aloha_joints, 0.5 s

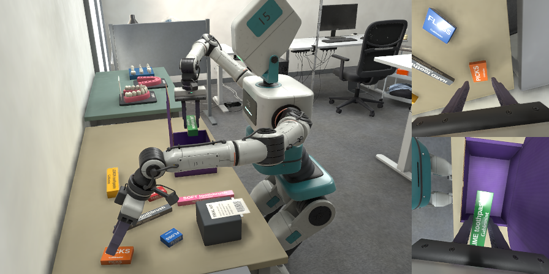R joints 135 31 -112 111 -54 82 -19, 369 -114 920, 0 -1 -100, 100 -3 0, 41. L joints 111 56 -115 55 110 -63 -13, 648 508 862, 46 -6 -88, 14 99 0, 66. Torso joints 199. Base. Camera 500 1265 1482, -13 -90 -41, -99 15 -3
[1.935, 0.972, -2.012, 0.953, 1.918, -1.105, -0.227, 0.52, 2.350, 0.549, -1.949, 1.944, -0.942, 1.430, -0.324, 0.32, 0.199, 0.000, 0.000, 0.000]

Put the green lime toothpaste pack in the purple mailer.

[1.934, 0.972, -2.012, 0.955, 1.918, -1.104, -0.226, 0.52, 2.318, 0.277, -1.867, 1.818, -0.881, 1.371, -0.228, 0.30, 0.200, 0.000, 0.000, 0.000]
